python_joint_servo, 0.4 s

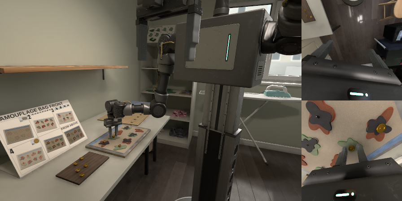R joints -2 6 43 93 45 -97 11, 258 -553 41, 0 0 -100, 99 -14 0, 30. L joints 125 8 -112 84 -78 36 162, 550 100 540, 0 0 -100, 0 100 0, 110. Torso joints 879. Base. Camera 803 311 524, -70 -67 -23, -70 72 2
right.servo_j([-0.027, 0.097, 0.744, 1.615, 0.778, -1.697, 0.196])
right.gripper.move(0.030)
left.servo_j([2.184, 0.142, -1.962, 1.459, -1.357, 0.634, 2.836])
left.gripper.move(0.110)
torso.move(0.879)
base.move(0.000, 0.000, 0.000)

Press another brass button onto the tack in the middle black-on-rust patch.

right.servo_j([-0.052, 0.112, 0.712, 1.655, 0.787, -1.738, 0.225])
left.servo_j([2.185, 0.145, -1.961, 1.463, -1.356, 0.633, 2.838])
